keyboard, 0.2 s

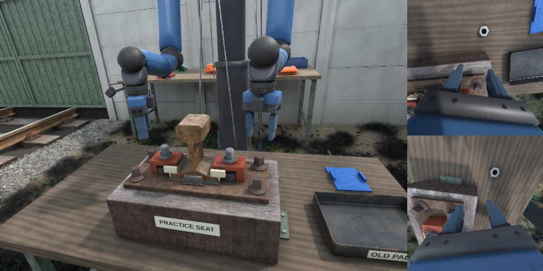R -212 272 691, 0 100 0, -7 0 100, 54. L 147 272 611, 0 100 0, 86 0 -52, 54. Base. Camera 486, -3 40 92, 100 7 0

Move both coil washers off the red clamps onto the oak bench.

R> d26 r30 s43 e5 L> a29 r30 s31 e22
